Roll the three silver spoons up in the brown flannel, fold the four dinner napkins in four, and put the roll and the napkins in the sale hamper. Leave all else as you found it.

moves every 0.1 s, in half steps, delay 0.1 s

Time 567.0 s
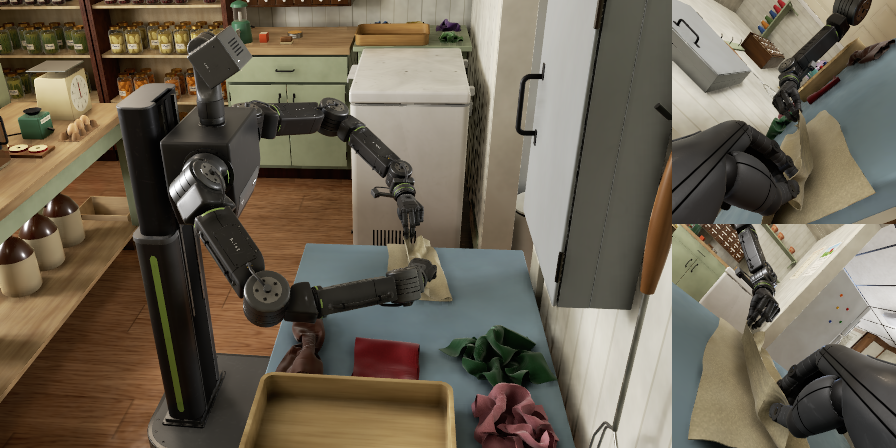C528 R545721585519587546533450580000t513537603i520548606m505546604r492536547l482535543e460689528 L545721646507586450488550586000t514464603i520453605m505455604r491464547l482465542e492664734

R476522499500488500500 L476522501500508500500
R482518498500490500500 L480518501
R488512500 L486512502
R492506499
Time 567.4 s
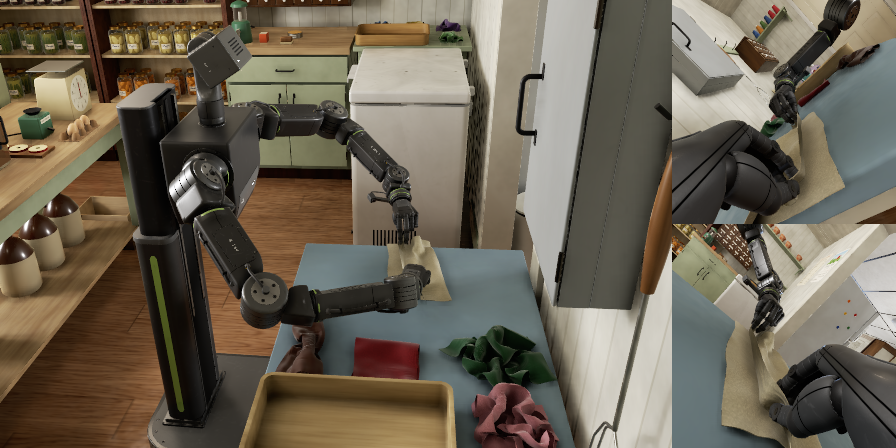C528 R542724585516587547528450582000t513537603i520548606m505546604r492536547l482535543e459690528 L541724646505586450491550586000t514464603i520453605m505455604r491464547l482465542e492666734

hold
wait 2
R494498499 L494498501500502500500
R488498500 L488498500
R480500499502500500500 L480498501
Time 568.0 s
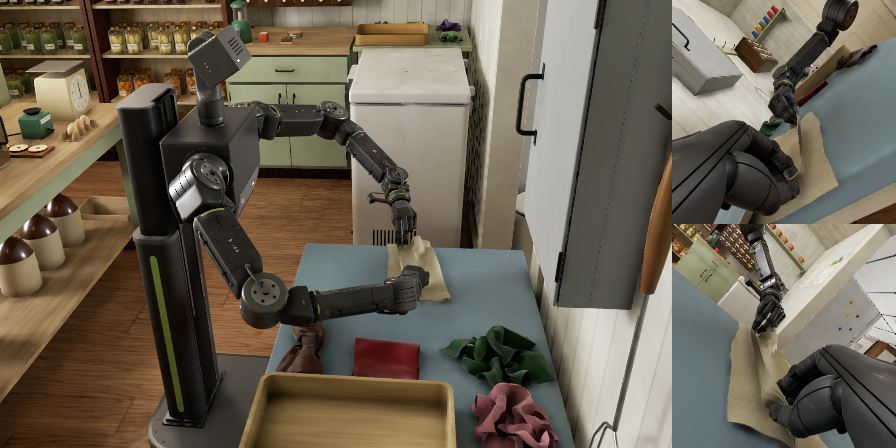C528 R541725585516587547527450582000t513537603i520548606m505546604r492536547l482535543e459691528 L541725646505586450491550586000t514464603i520453605m505455604r491464547l482465542e491666734

R474500499 L474500501
R469500498 L470500502
R469498498504500499500 L470500500498500500500
R471500498 L474500501
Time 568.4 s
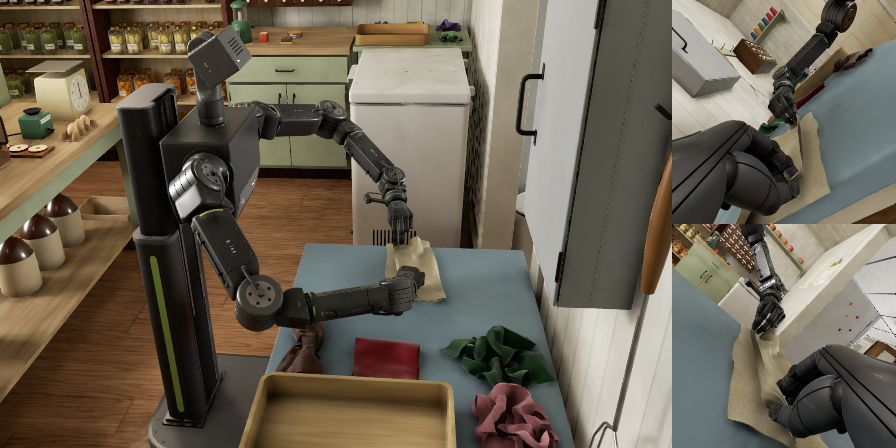C528 R538725585516586548527450582000t514537603i520548606m505546604r492536547l482535543e456691527 L537725646505586450492550586000t514464603i520453605m505455604r491464547l482465542e490666736

R478500499 L478498501
hold
hold
hold
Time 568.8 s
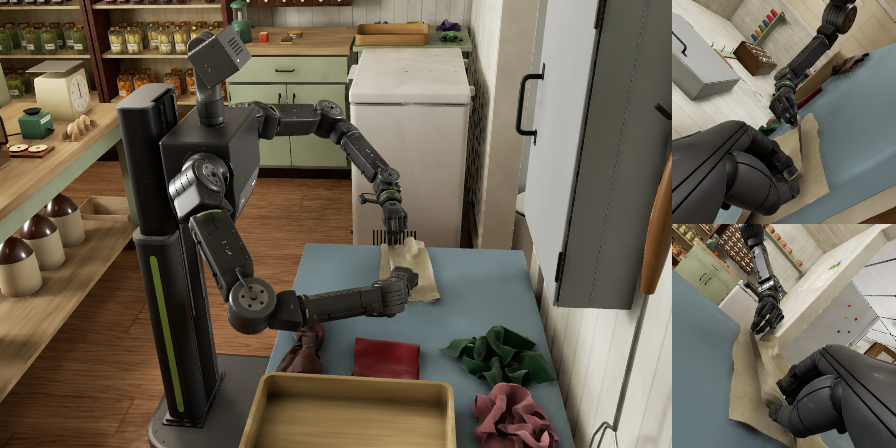C528 R534725585517586549527449581000t514537603i520548606m505546604r492536547l482535543e453691525 L534725646505586449491551586000t514464603i520453605m505455604r491464547l482465542e488666737

R496498501
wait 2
R499498504 L499500506
R499498508 L499500510
R500498516 L500500516
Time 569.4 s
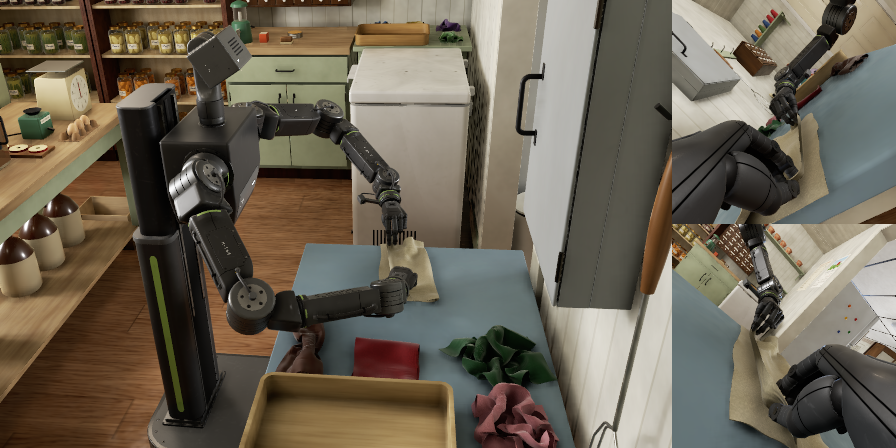C528 R534725585516586549527449581000t514537603i520548606m505546604r492536547l482535543e452691525 L534725646505586449491551586000t514464603i520453605m505455604r491464547l482465542e488666738

R501498520 L501498522
R501498522 L499498524
R501498522 L499498524
R501498520 L501500522
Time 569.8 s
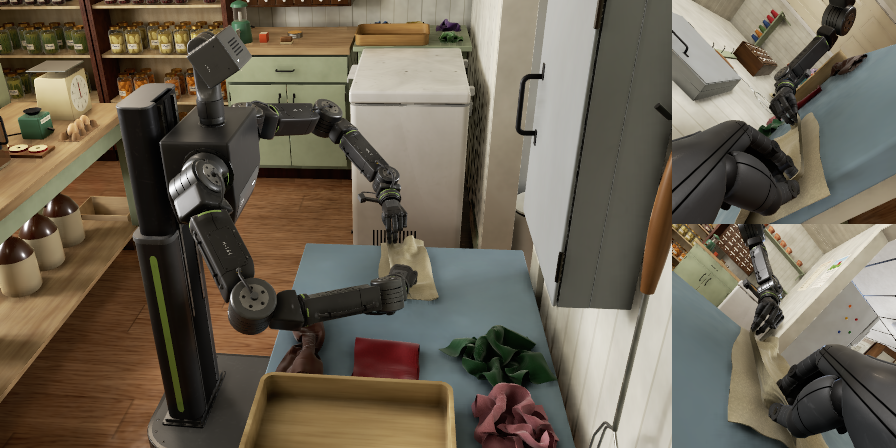C528 R534725588516586549527448581000t514537603i520548606m505545604r492536547l482535543e453692526 L534725648505586449491551585000t514464603i520453605m505455604r491464547l482465542e487666739

R500498516 L500500518
R500498512 L500500512500502500500
hold
L499498504
